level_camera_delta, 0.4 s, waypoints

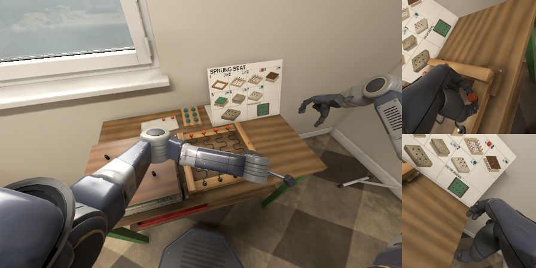R 466 439 463, 0 100 0, -25 0 97, 72, tips 15 3 125, 23 90 126, 6 91 126, -10 40 66, -21 39 60. L 206 568 278, 0 100 0, -43 0 -90, 10, tips 16 -29 124, 15 -63 126, 7 -45 63, -10 -43 56, -22 -42 51. Base. Head 11 50. Camera 610, 0 77 64, 100 0 0

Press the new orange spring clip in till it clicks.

R500500500500500500501t500500500i500500500m500500500r500500499l500500500 L502483502500500500504t500502500i500495500m499501508r500502506l500502504 B500500500
